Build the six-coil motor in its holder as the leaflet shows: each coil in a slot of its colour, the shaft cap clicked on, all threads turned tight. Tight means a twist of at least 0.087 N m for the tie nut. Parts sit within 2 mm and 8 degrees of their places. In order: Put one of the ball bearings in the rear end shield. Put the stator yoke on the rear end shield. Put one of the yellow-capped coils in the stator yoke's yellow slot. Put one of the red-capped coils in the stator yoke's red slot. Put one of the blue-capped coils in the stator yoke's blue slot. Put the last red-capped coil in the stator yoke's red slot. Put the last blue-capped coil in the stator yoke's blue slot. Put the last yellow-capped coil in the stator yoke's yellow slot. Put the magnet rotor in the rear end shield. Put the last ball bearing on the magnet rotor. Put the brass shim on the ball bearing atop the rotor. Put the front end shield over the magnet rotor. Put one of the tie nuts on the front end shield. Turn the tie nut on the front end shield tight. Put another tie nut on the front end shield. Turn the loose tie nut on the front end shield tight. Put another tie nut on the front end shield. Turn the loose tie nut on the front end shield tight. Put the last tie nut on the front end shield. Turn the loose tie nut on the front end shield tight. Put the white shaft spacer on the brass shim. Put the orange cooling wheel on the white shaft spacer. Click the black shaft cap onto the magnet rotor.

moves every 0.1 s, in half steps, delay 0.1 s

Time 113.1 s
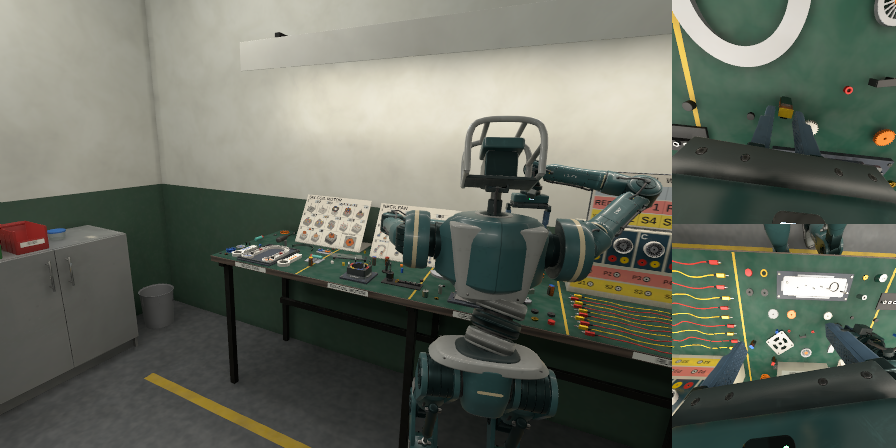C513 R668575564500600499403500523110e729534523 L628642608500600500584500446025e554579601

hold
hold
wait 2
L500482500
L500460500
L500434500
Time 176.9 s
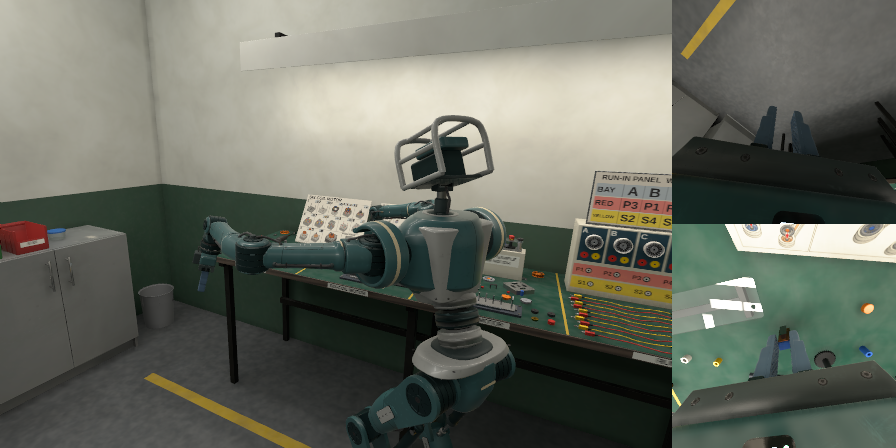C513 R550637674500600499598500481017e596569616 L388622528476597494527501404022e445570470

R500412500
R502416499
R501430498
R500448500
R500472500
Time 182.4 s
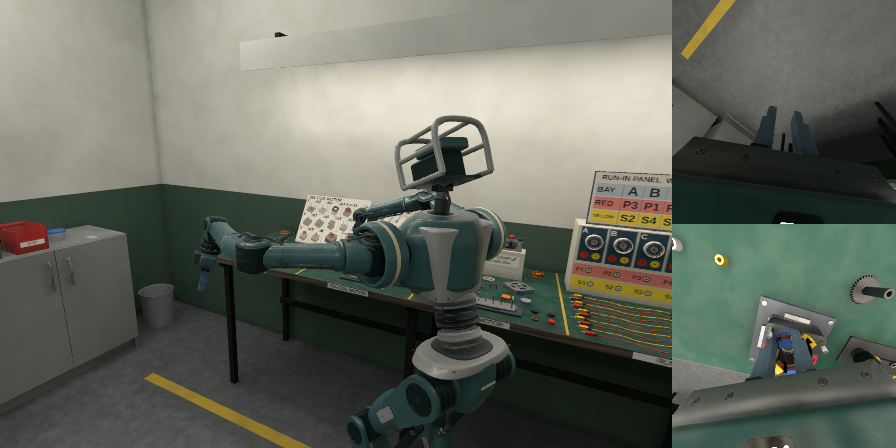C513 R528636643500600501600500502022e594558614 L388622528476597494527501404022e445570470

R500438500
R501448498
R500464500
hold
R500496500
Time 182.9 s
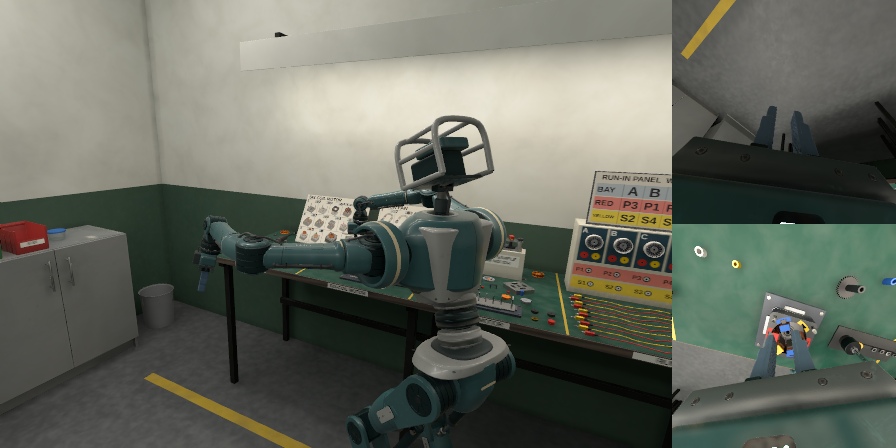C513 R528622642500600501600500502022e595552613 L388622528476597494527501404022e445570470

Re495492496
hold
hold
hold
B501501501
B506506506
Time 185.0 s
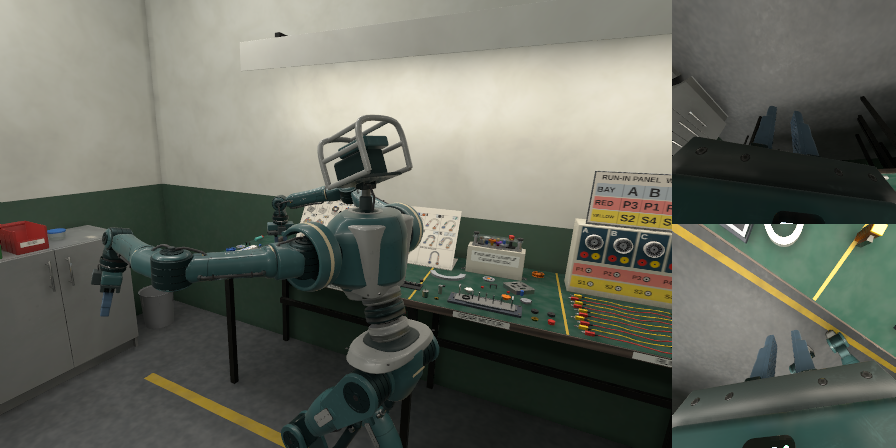C513 R440621632500600501596500528022e512551621 L336622485479597488551501414022e405570444

hold
hold
hold
hold
hold
R517500520500508500500
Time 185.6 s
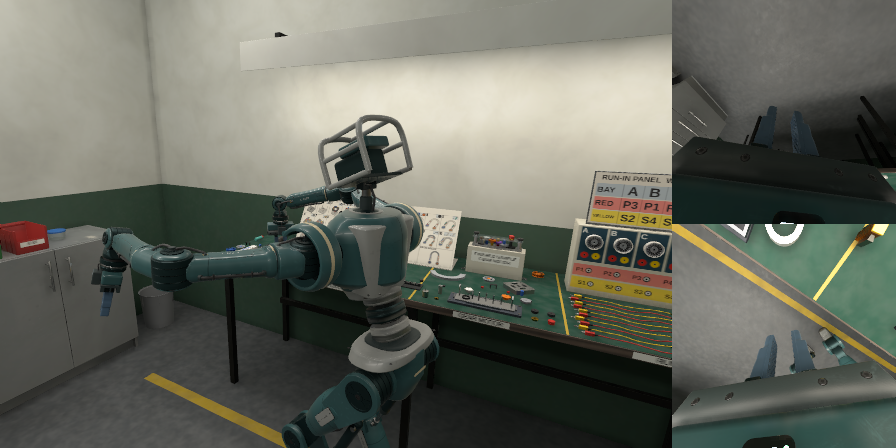C513 R440621632500600501596500528022e513551621 L336622485478597488551501414022e405570444

R536502540500518500503
R557502563500526500500
R568502574498532499500
R574502580498536499500
R576504583500536500505
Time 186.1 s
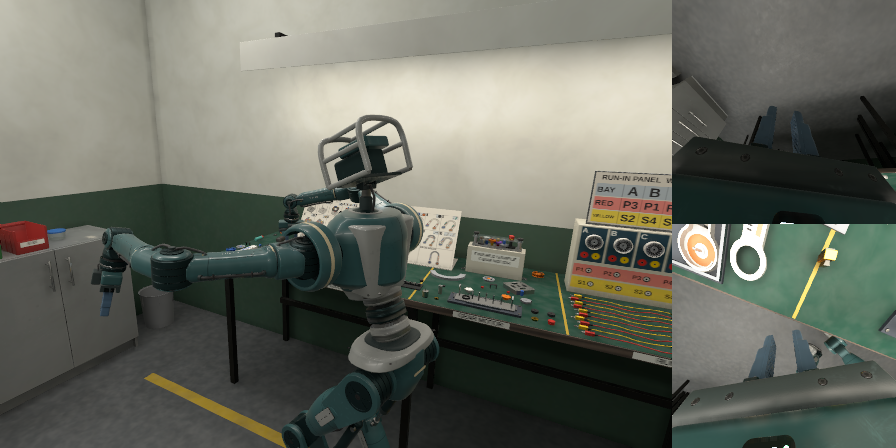C513 R453621646500600500600500508025e522550626 L336622485478597488551501414022e405570444

R575504585500536500500e562514524
R572508580500534500500e554520522
R552530557500526500500
R530554532500514500500
R511558514500506500500
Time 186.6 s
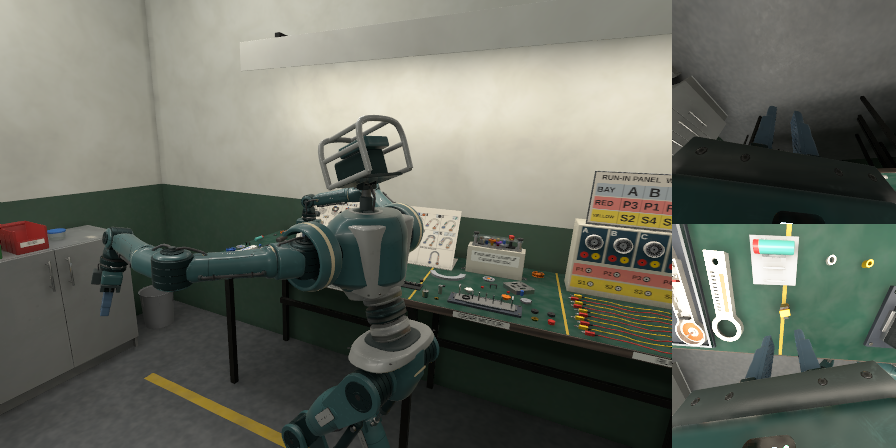C513 R469624663500600500598500481030e536554632 L336622485478597488551501414022e405570444

R503546505
R500524500
hold
hold
R498500499
hold
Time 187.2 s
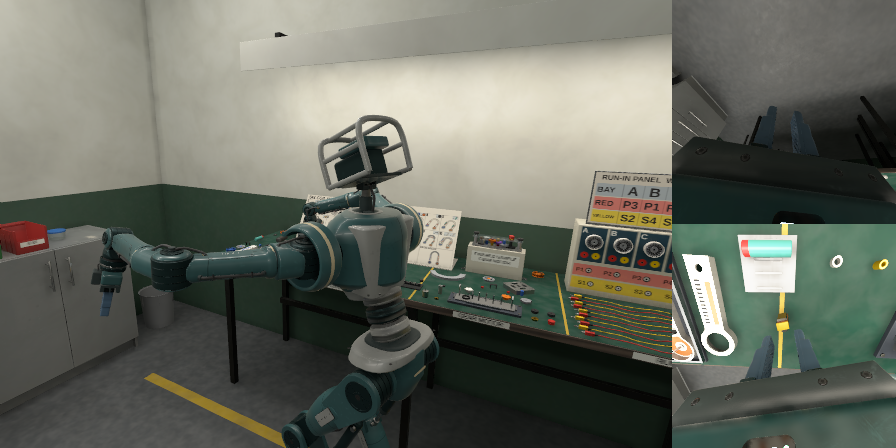C513 R471634665500600500598500478030e536559633 L336622485478597488551501414022e405570444

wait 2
R501516502500502500496
R502530507498504499500
R503534505498504499500
R501526502
R500516500
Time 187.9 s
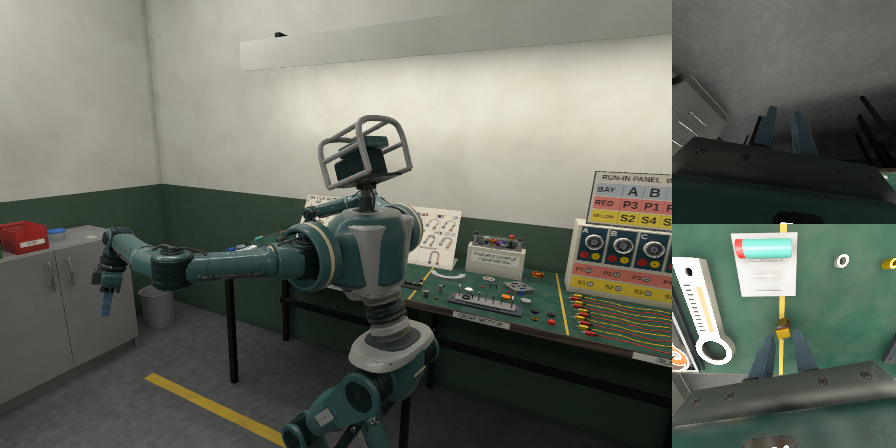C513 R471639666500600499597500476026e534562633 L336622485478597488551501414022e405570444

R500506500
hold
R500498500500500500482
hold
R500500500
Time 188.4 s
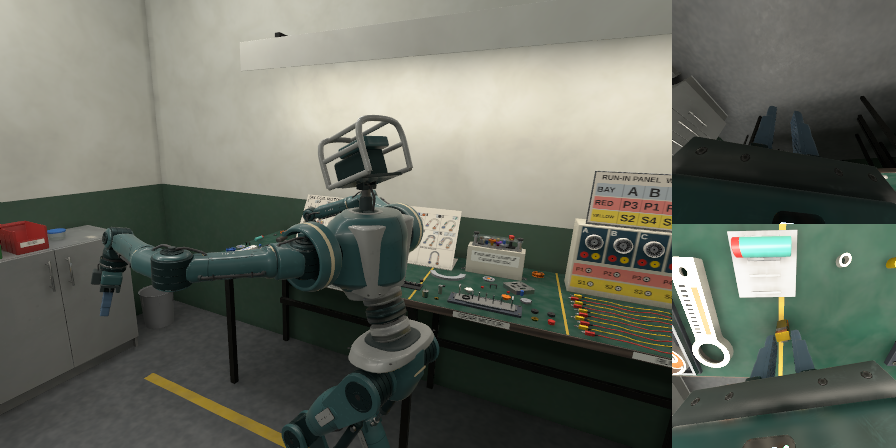C513 R471641666500600499597500476022e534563633 L336622485478597488551501414022e405570444

hold
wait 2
R500482500
R500460500
R500434500
R502420501
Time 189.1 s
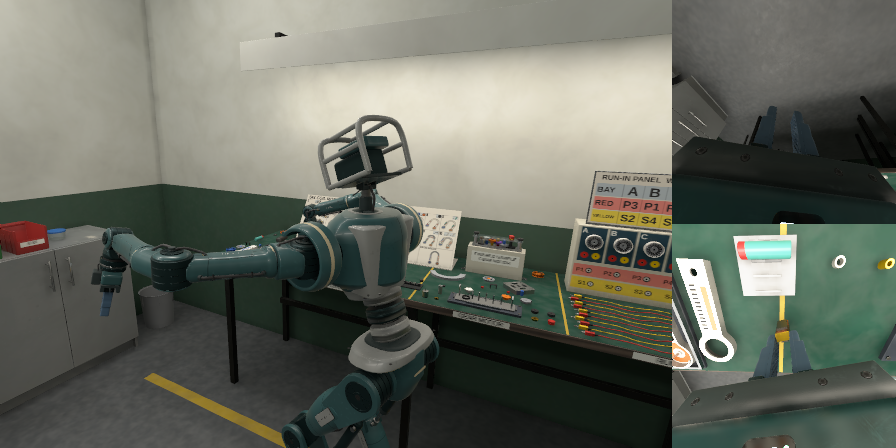C513 R471635666500600499597500476017e535561633 L336622485478597488551501414022e405570444

R500412500
R500414500
R500430500
R500450500
R500472500
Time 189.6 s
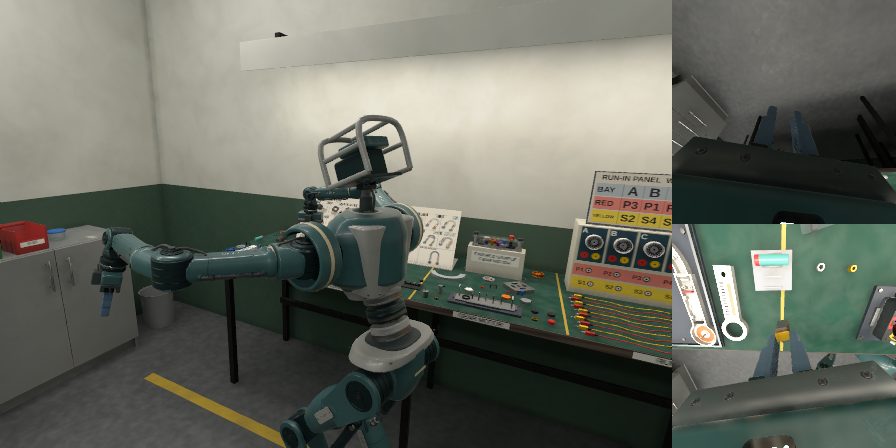C513 R471615666500600499597500476017e537552632 L336622485478597488551501414022e405570444

hold
hold
hold
B496502500
B485507500
R501498498502500501500 B471514500
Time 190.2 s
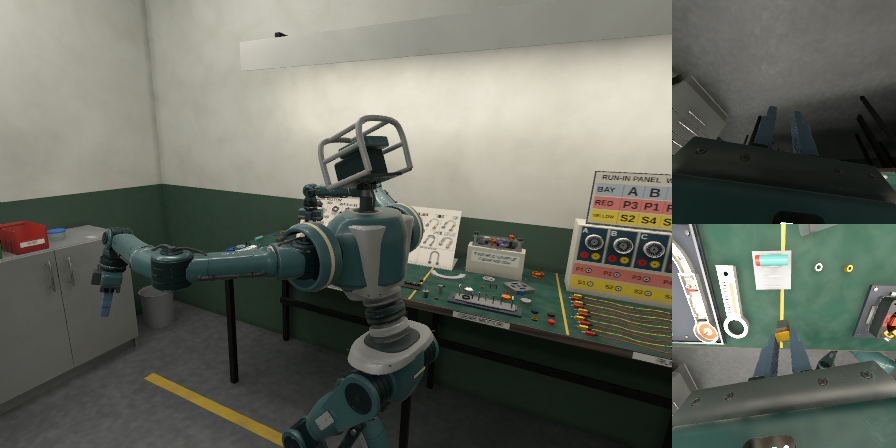C513 R471613665500600499597500476017e537551631 L336622484478597488551500414022e405570444

B459520500
B455523500
B459521500
B469516500
R499502502 B484508500
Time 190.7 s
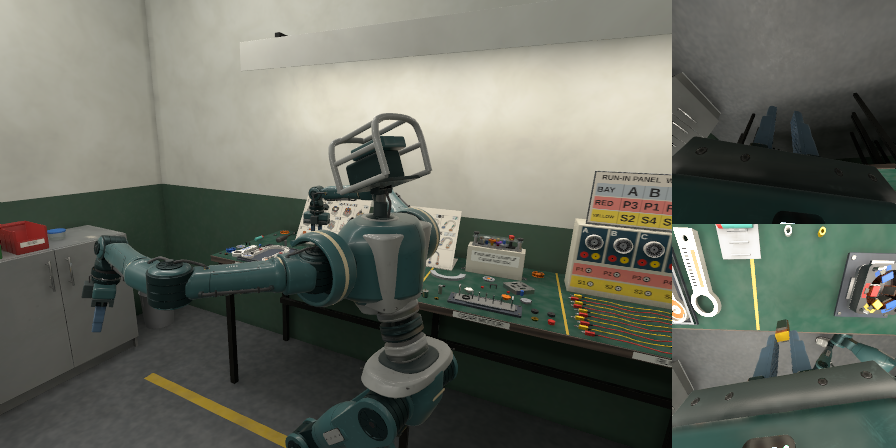C513 R480612643500600500597500476017e545551611 L344622462478597488551501414022e413570423

hold
hold
hold
hold
hold
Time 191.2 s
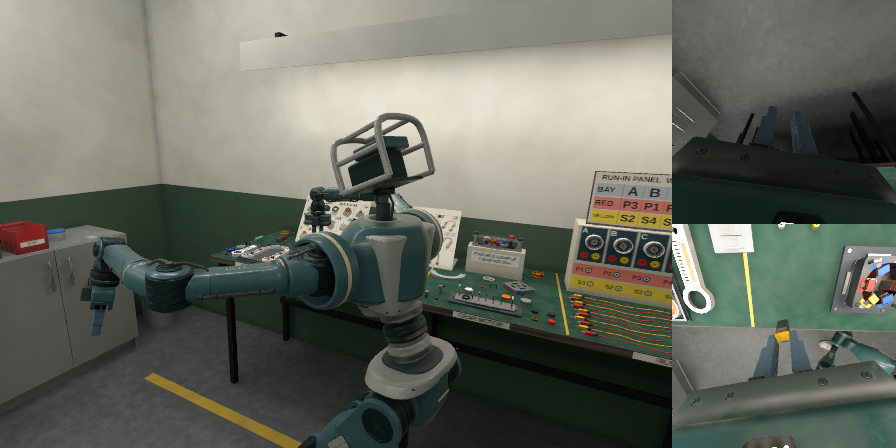C513 R480613641500600500597500476017e547551607 L345622460478597488551501414022e414570419

hold
R513500500500484500500
R525500499500470500500
R532500499500462500500
R532500499500462500500
R530500498501462498500
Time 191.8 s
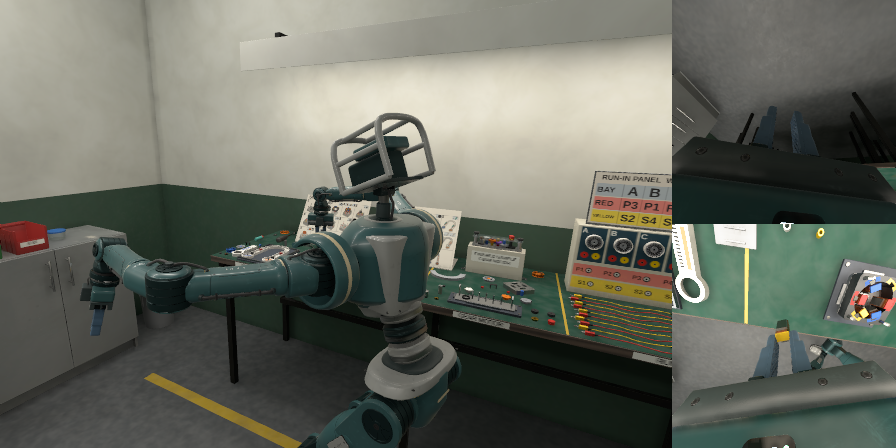C513 R485613641500600500600500493017e551551607 L345622460478597488551501414022e414570419

R530500498501462498500
R530500498500462500500
R532500499500464500500
R530498498500464500500
R530500498500462500500
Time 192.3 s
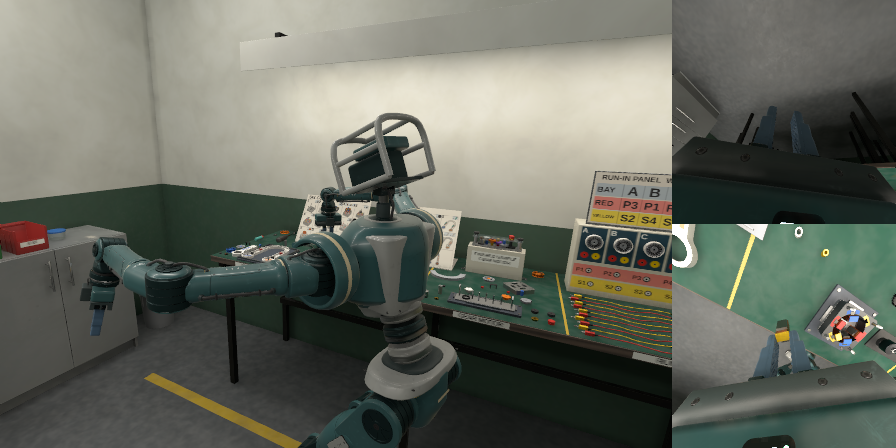C513 R493613640500600500596500528017e560551609 L345622460478597488551501414022e414570419

R530500498500462500500
R532500499501462498500
R530500498501464498500
R530500498500464500500
R530500498500462500500e530498496
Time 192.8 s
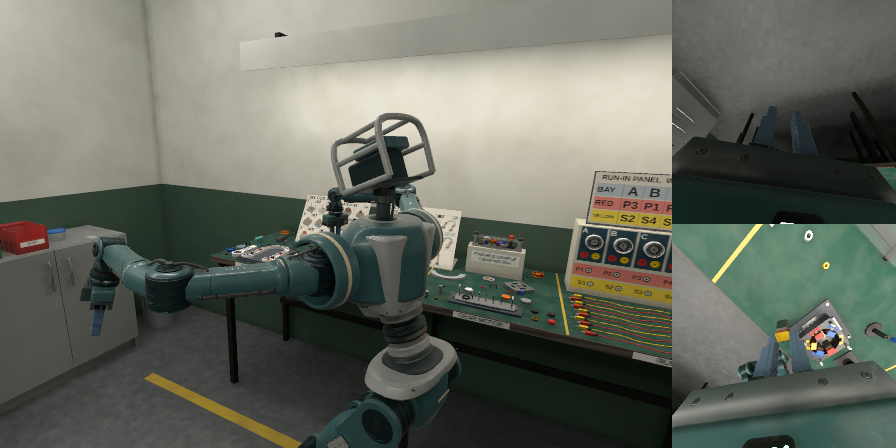C513 R501613640500600500581500559017e568553609 L345622460478597488551501414022e414570419

R530500498500462500500
R530500498501462498500
R530500498501464498500
R530500498500462500500
R532500499500462500500
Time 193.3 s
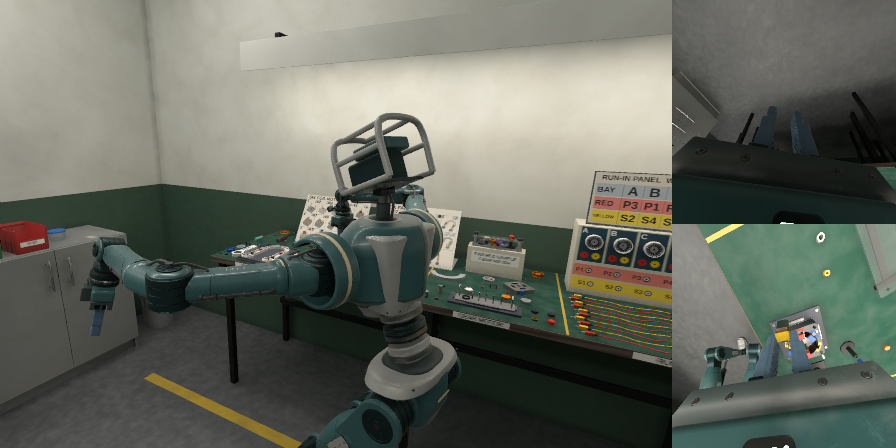C513 R508613639500600500556500583017e576554608 L345622460478597488551501414022e414570419

R532500499500462500500
R530500498500464500500
R530500498500464500500
R530500498501462498500
R530500498501462498500
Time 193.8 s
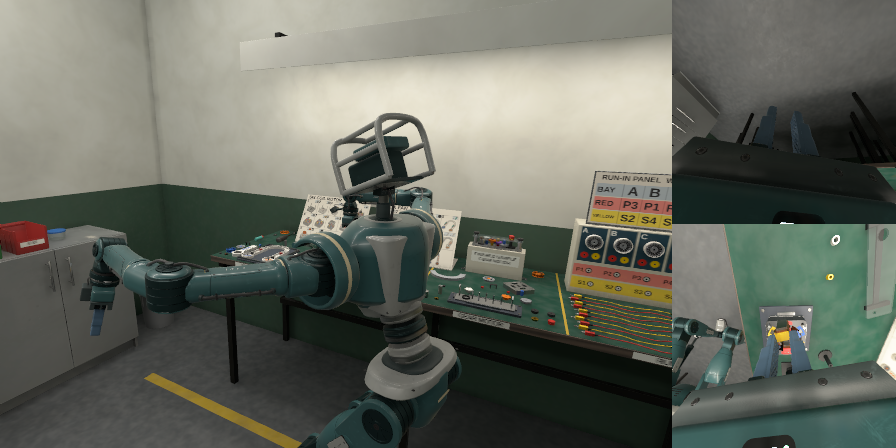C513 R517613639500600500525500597017e584557607 L345622460478597488551501414022e414570419

R530500498500462500500
R532500499500462500500
R532500499500464500500
R530500498501464498500
R530500498501462498500
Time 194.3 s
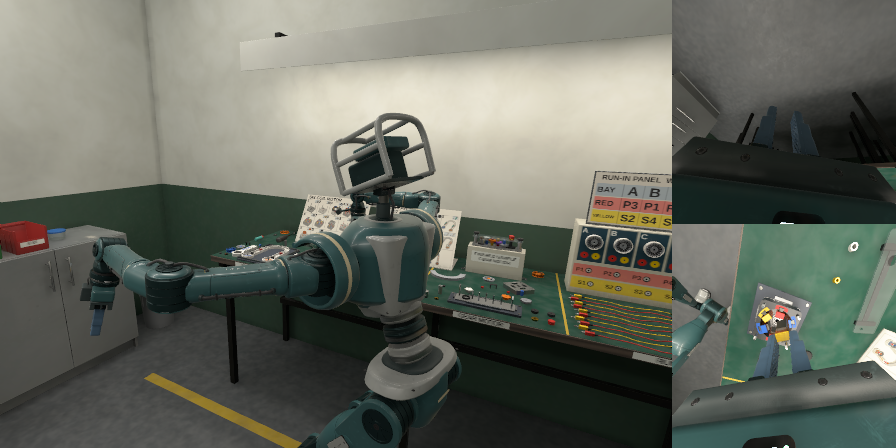C513 R525613639500600500490500599017e592560605 L345622460478597488551501414022e414570419

R530500498500462500500
R530500498500462500500
R527502500500464500500e522502490
R523510499501466498500e519504491
R517530499500478500500
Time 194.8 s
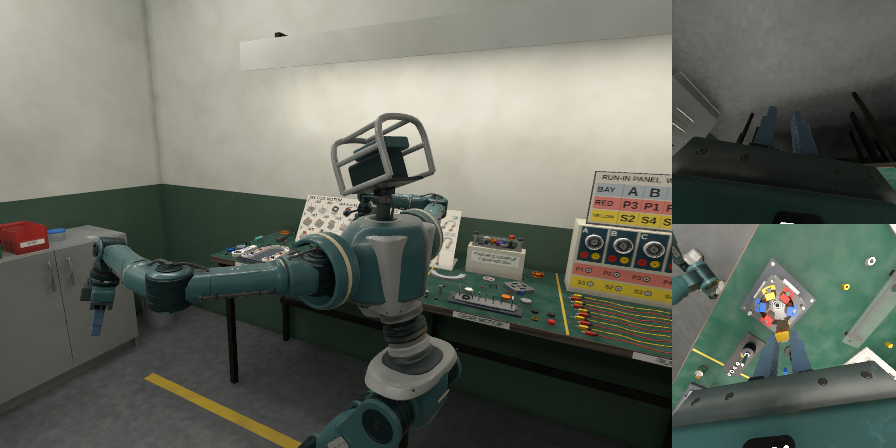C513 R532613638500600500456500590017e598562603 L345622460478597488551501414022e414570419

R511550499500490500500
R506552500
R502542501
R500524500
hold
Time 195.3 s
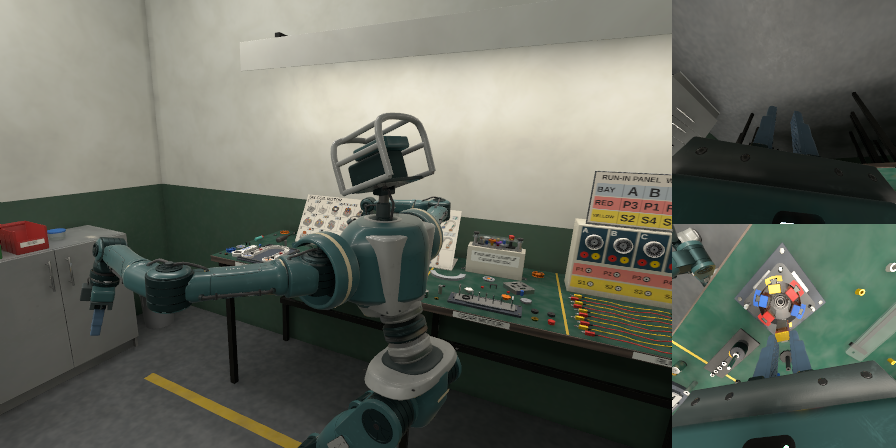C513 R535624638500600500447500585017e600565602 L345622460478597488551501414022e414570419

hold
hold
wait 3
R499510502498500499500
R499518502496500499500
R499522502
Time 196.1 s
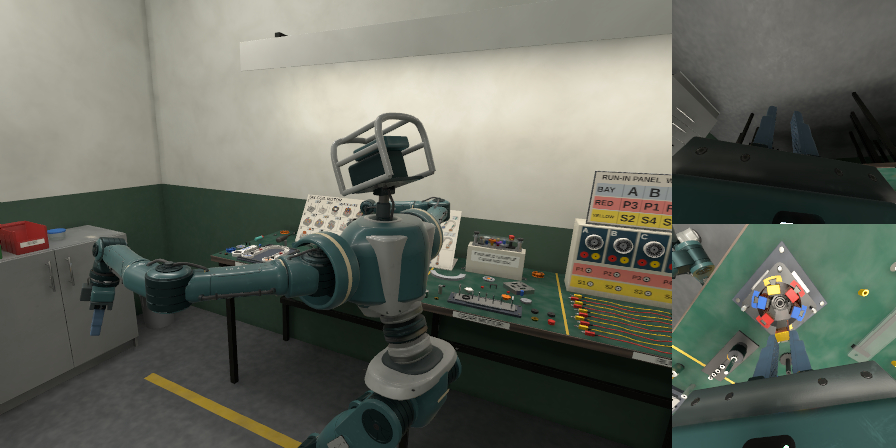C513 R535626638500600499447501585017e600566602 L345622460478597488551501414022e414570419

R498518499
R500514500
R500508500
R500504500
hold
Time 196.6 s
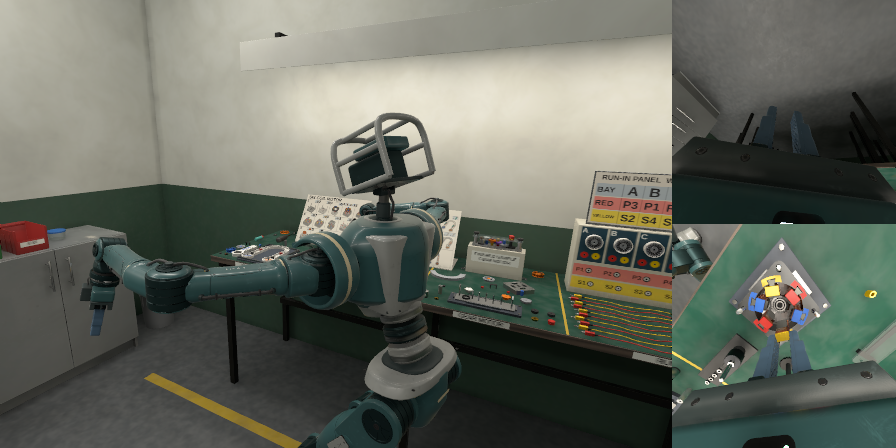C513 R535630638500600498447502585017e599566603 L345622460478597488551501414022e414570419

hold
R500512500
R500522500
R500528500
R500526500
R500520500
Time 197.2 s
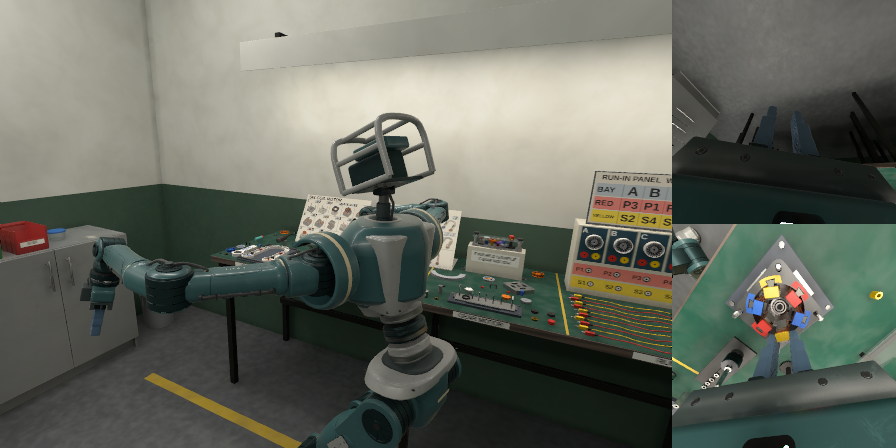C513 R535633638501600498447502585017e599567603 L345622460478597488551501414022e414570419

R500512500
R500506500
hold
hold
R500502500500500500510
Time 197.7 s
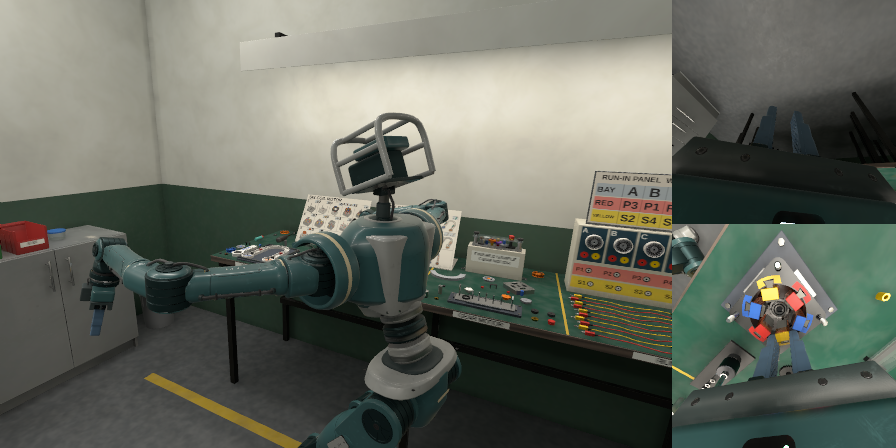C513 R535636638501600499447501585017e599567603 L345622460478597488551501414022e414570419

R500502500500500500505
hold
hold
R500492500
R500478500
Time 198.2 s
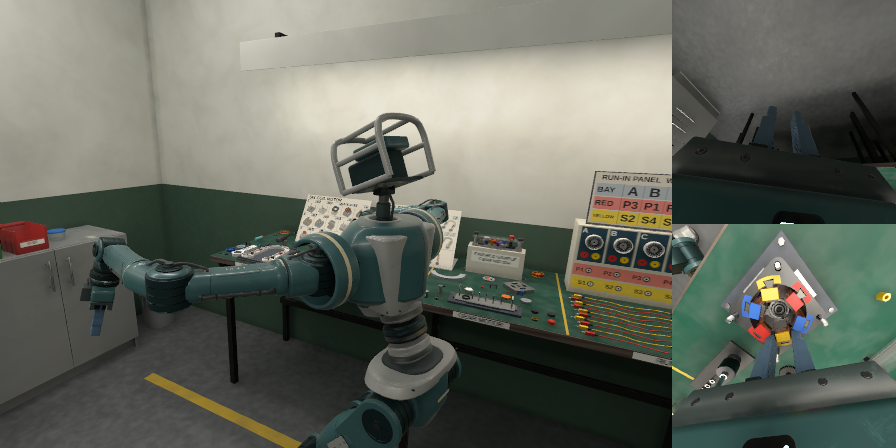C513 R535637638501600499447501585022e599568603 L345622460478597488551501414022e414570419

R500460500
R500442500
R500438500
R500446500e501486498
R500464500e498486499
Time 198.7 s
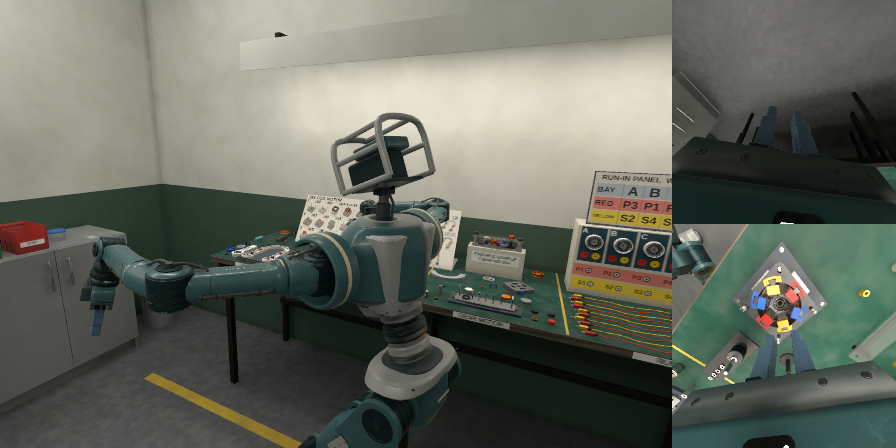C513 R535624638500600499447501585022e600566602 L345622460478597488551501414022e414570419

R500484500
hold
hold
R500500500
B500499499
B501495490
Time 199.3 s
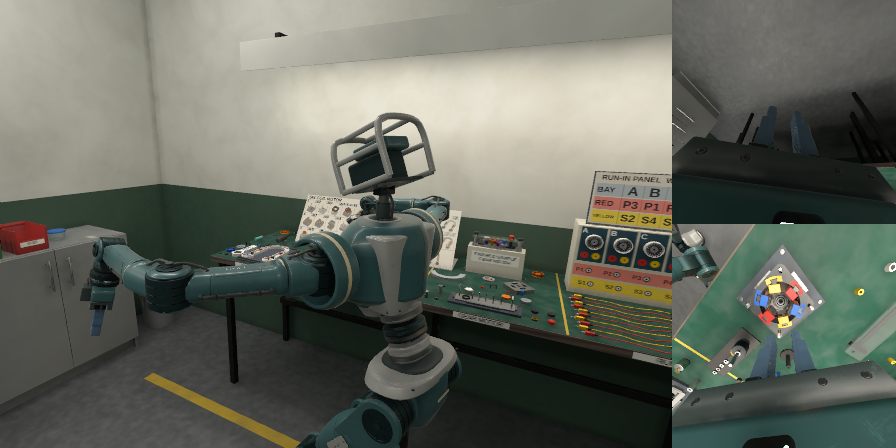C513 R535621638500600499447501585022e600564602 L345622460478597488551501414022e414570419

B501488473
B501480455
B500474442
B500472438
B500474441
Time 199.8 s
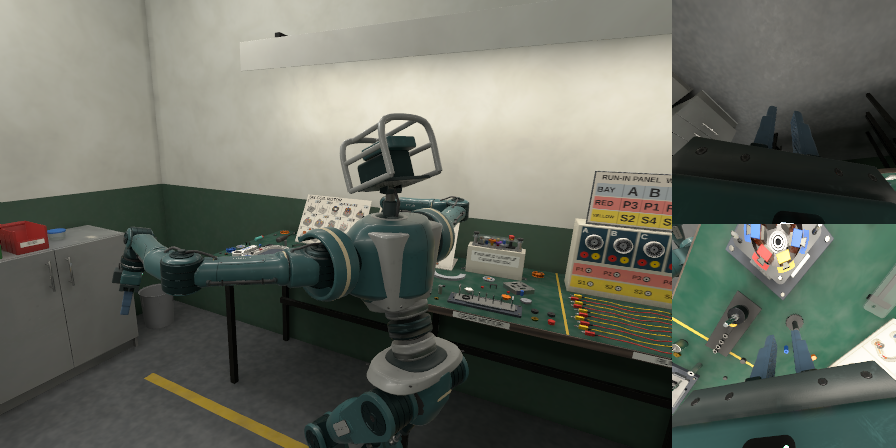C513 R558621643500600499457501590022e618564599 L348622488477597491541501409022e413570439

B501480453
B501487470
hold
hold
hold
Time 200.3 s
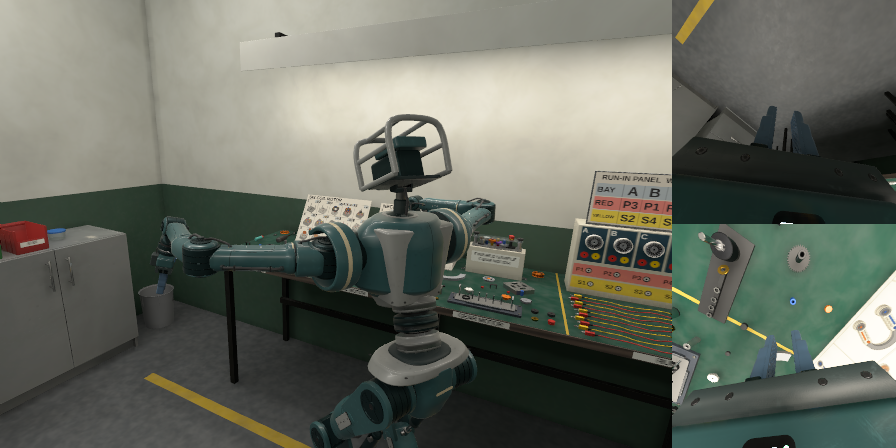C513 R587621644500600498471501596022e640565593 L358622522476597494527500404022e414570464

hold
hold
hold
hold
R486498485
R467498470
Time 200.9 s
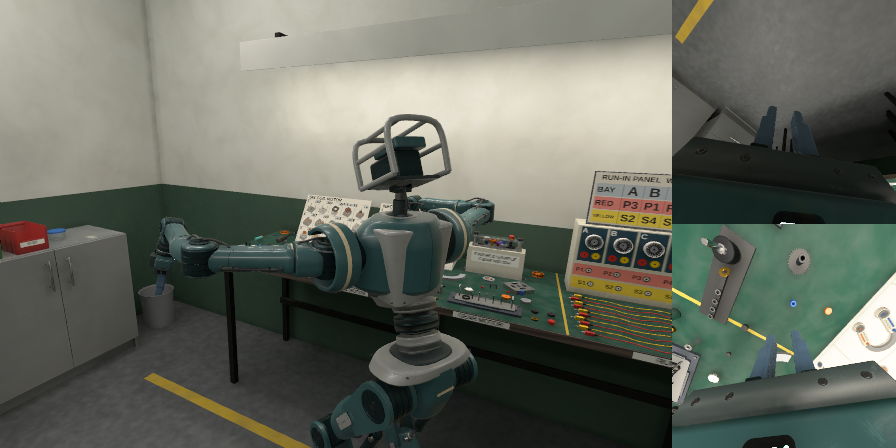C513 R586621644500600499471501596022e640564593 L357622521476597494527501404022e414570463

R450496452
R436494440500500500497
R430492432
R429494429
R434498435500500500500e474478517
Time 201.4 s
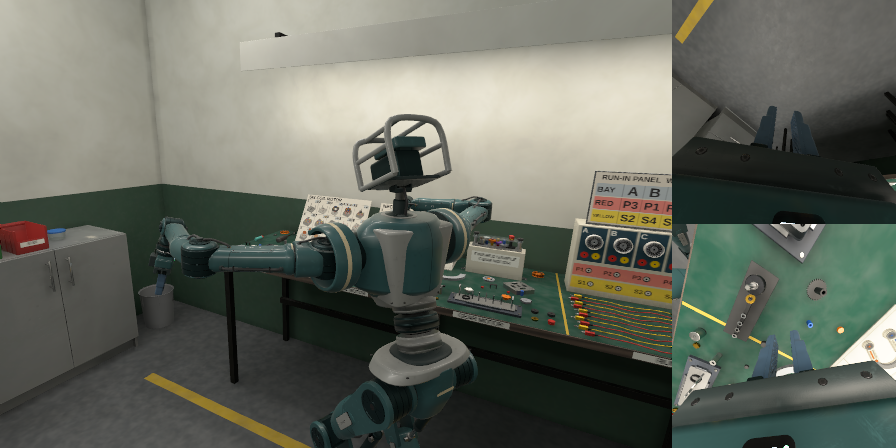C513 R573620632500600499471501596019e637563595 L357622521476597494527501404022e414570463

R444502444e477480516
R466514467e482488511
R487526486499500502500
R496520499
R500508500
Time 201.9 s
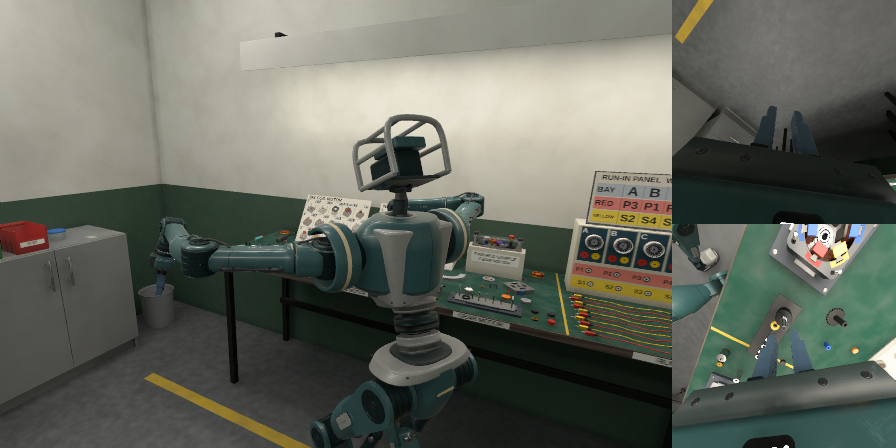C513 R561622620500600500471500596019e632560598 L357622521476597494527501404022e414570463

hold
hold
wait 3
R498514499
R496528501
R496540499
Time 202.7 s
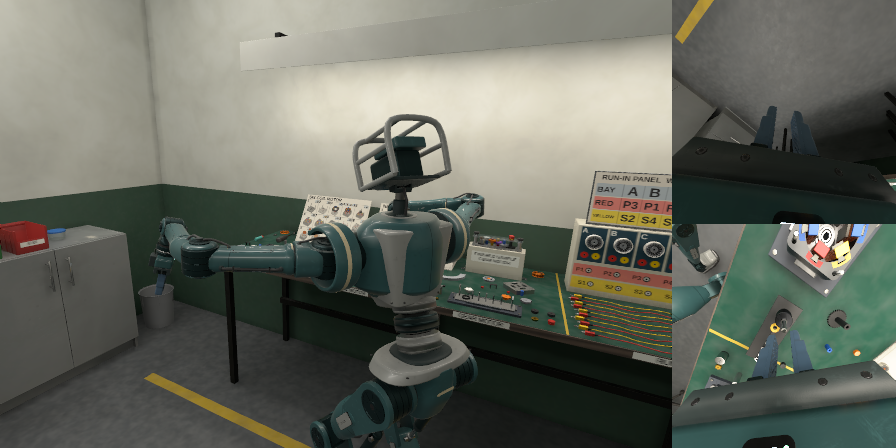C513 R561624620500600500471500596019e632560599 L357622521476597494527501404022e414570463

R496542501
R498536499
R500524500
R500512500
hold
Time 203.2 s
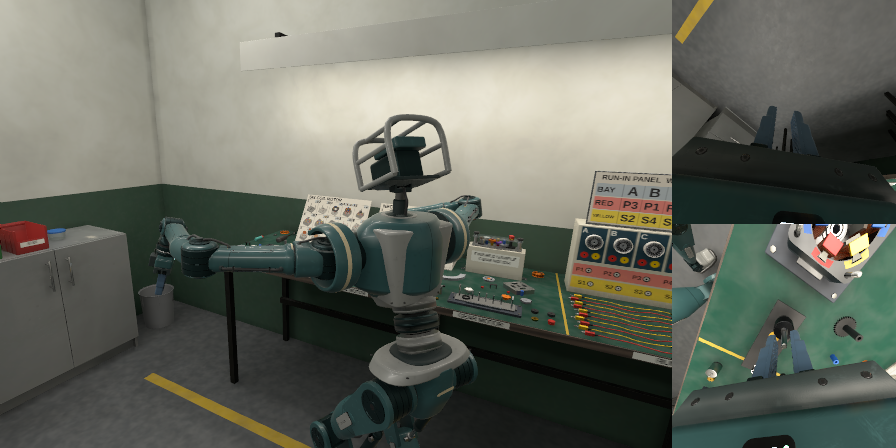C513 R560633620500600500471500596019e630562600 L357622521476597494527501404022e414570463

hold
R500498500500500500481
hold
hold
hold
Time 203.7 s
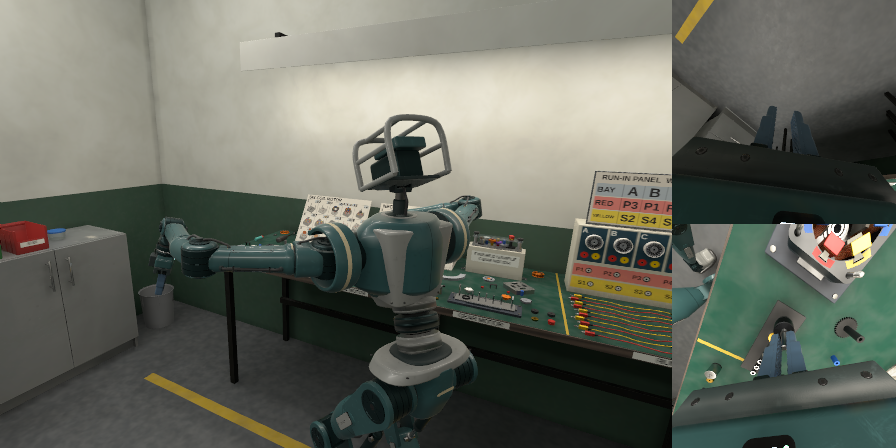C513 R560633620500600500471500596007e630563600 L357622521476597494527501404022e414570463

hold
hold
R500484500
R500464500
R500440500
R500424500
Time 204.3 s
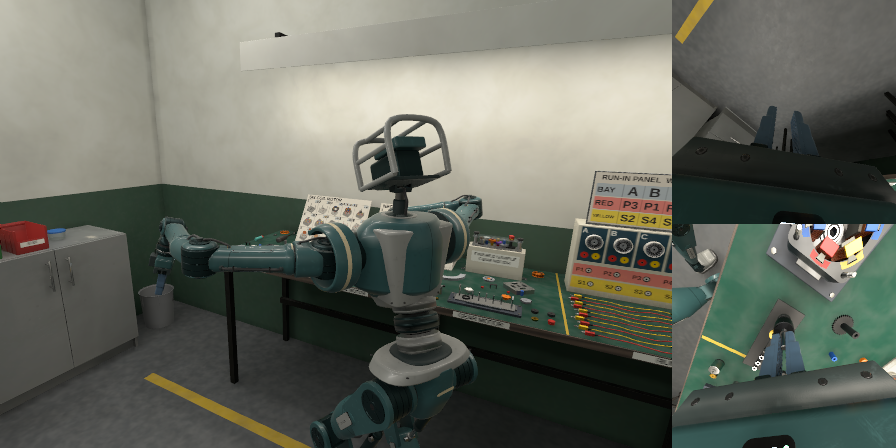C513 R560629620500600500471500596007e631562600 L357622521476597494527501404022e414570463

R500416500e502474492
R500420500e500472494
R500432500
R500452500
R500476500
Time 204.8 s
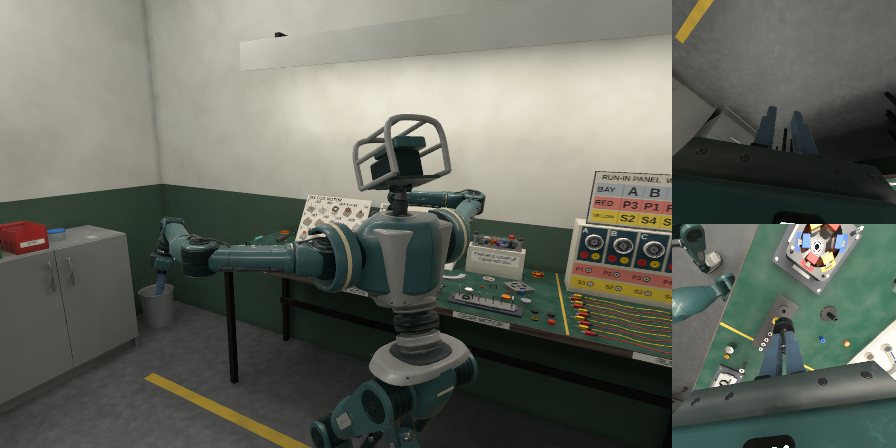C513 R560609620500600500471500596007e632557598 L357622521476597494527501404022e414570463

R500492500
hold
hold
R482498505
R463498514
R441500524
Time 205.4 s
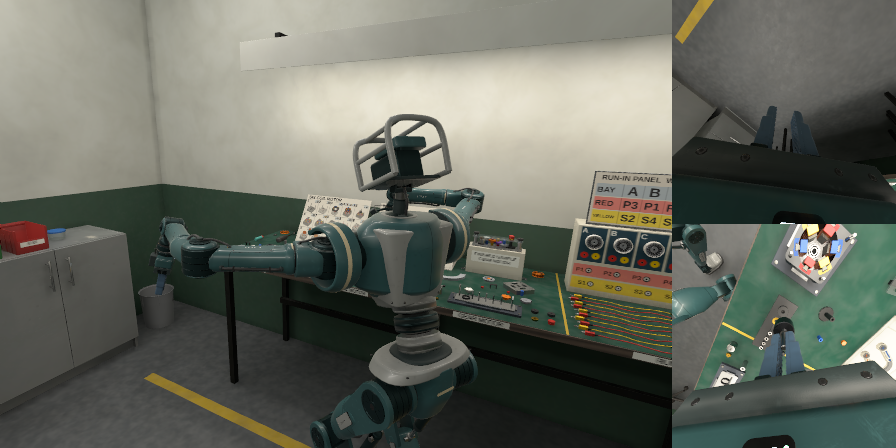C513 R558607621500600500471500596007e630555598 L357622521476597494527501404022e414570463

R426500530
R417500534
R413498533502500501500e413476527
R413500533e412480522
R418506532e415490519
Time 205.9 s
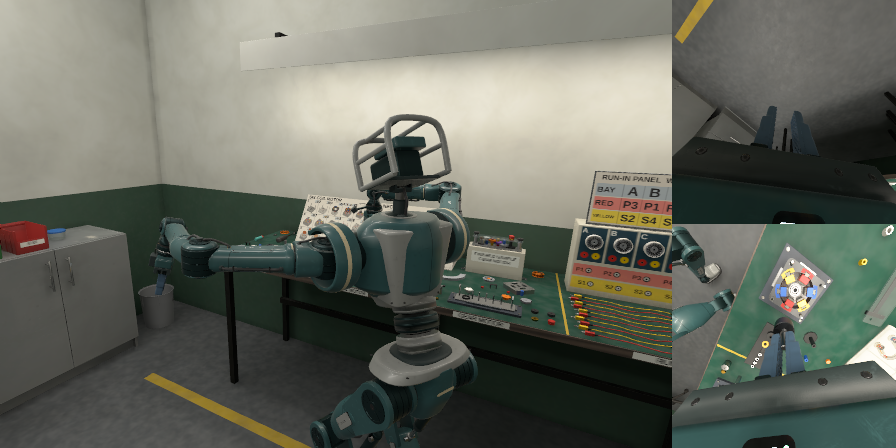C513 R538607629500600500471500596007e611550606 L357622521476597494527501404022e414570463

R446528522
R476546510
R497548503
R501536502
R502520501
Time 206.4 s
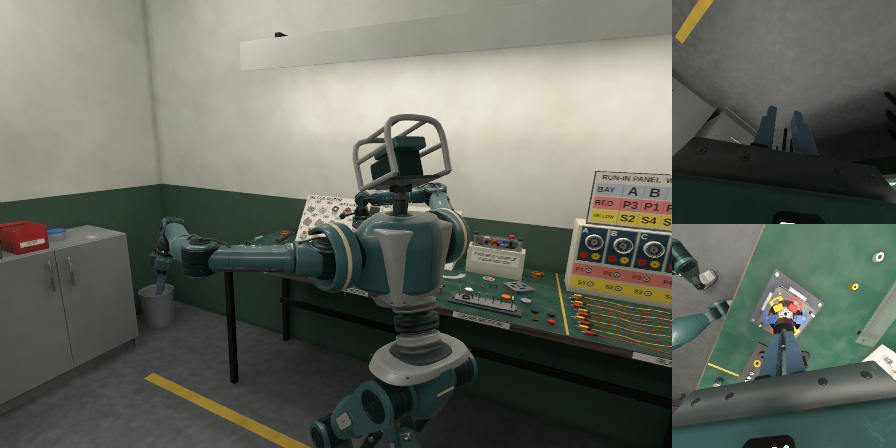C513 R528616633500600500471500596007e598551610 L357622521476597494527501404022e414570463

hold
hold
R500498500
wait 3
R499514502
R498530506499500502500
R498534506
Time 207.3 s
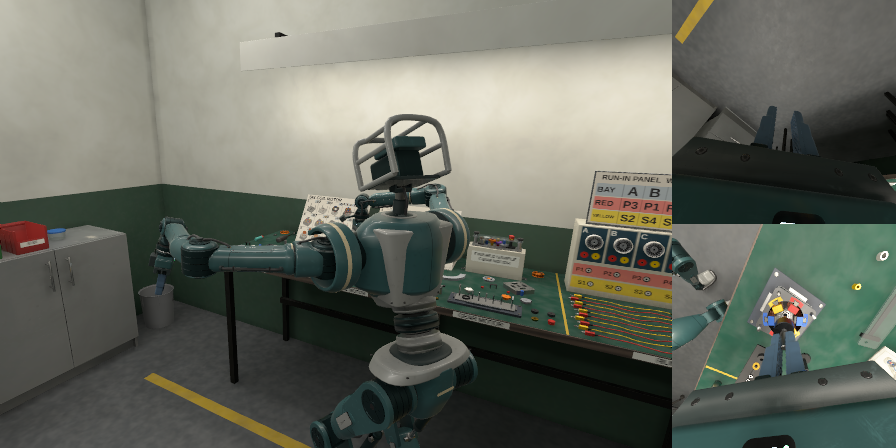C513 R528619633500600500471500596007e598553610 L357622521476597494527501404022e414570463

R499526502499500502500
R498518499
R500512500
R500506500
hold
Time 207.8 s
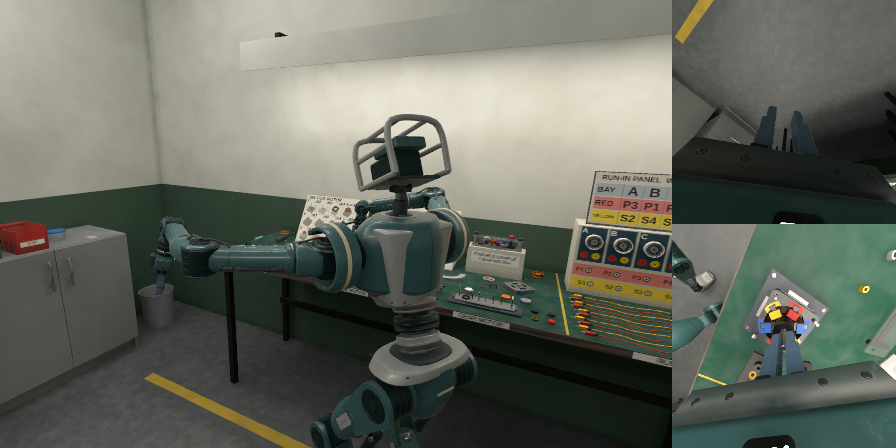C513 R528626634499600500471500596007e598556611 L357622521476597494527501404022e414570463

hold
hold
R500506500
R500514500
R500516500
R500512500
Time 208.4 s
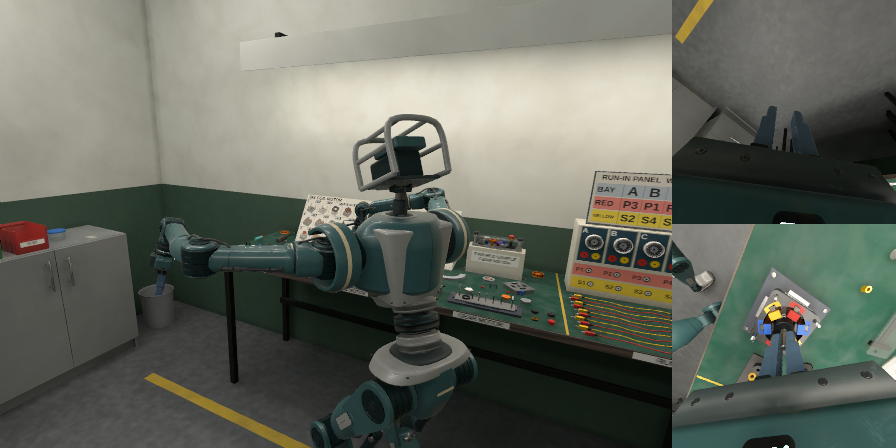C513 R528628634499600500471500596007e598557612 L357622521476597494527501404022e414570463

R500510500
R500508500
hold
hold
hold
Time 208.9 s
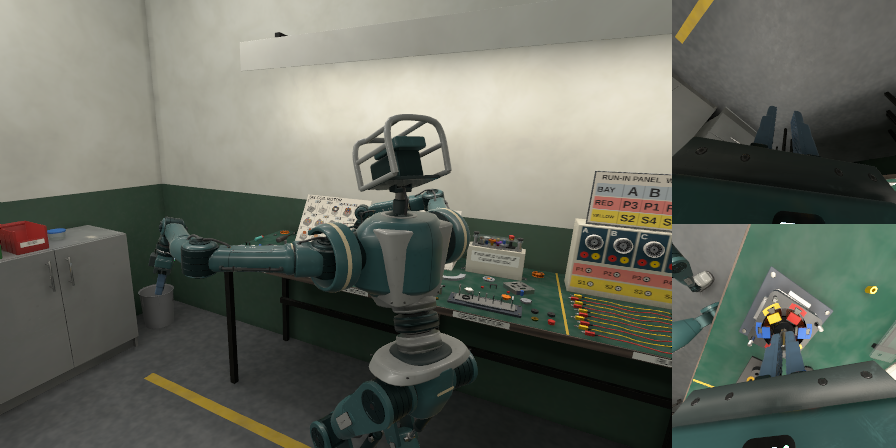C513 R528630634499600500471500596007e598558612 L357622521476597494527501404022e414570463

R500502500
R500506500
R500510500
R500508500
R500504500
hold
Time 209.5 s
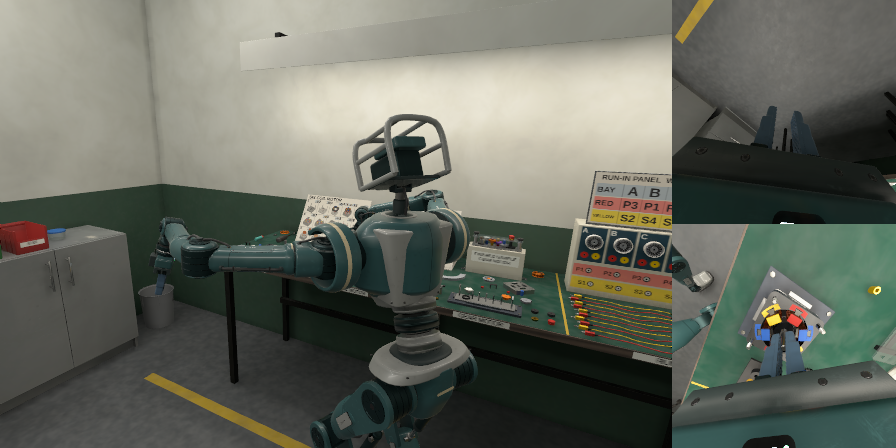C513 R528632634499600500471500596007e597559612 L357622521476597494527501404022e414570463

hold
R500500500500500500510
R500500500500500500505
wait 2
R500496500
R500484500
